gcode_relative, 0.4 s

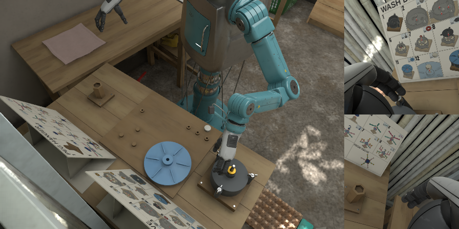R 475 -158 311, 0 0 -100, 100 0 0, 96, tips 15 -12 123, 21 106 124, 4 106 125. L 384 565 171, 18 -13 -97, -51 -86 2, 64, tips 16 -8 124, 21 -86 125, 4 -88 125. Camera 709 821 973, -28 -51 -81, -88 48 1

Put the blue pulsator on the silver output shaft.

T2 G91 G1 X54.4 Y-58.3 Z-32.8 A1.6 B2.2 C-1.6 S58.2
T2 M100 (thumb) -1.0 -1.7 -0.1
T2 M100 (index) 0.0 -0.1 -0.1
T2 M100 (middle) 0.0 -1.6 0.0
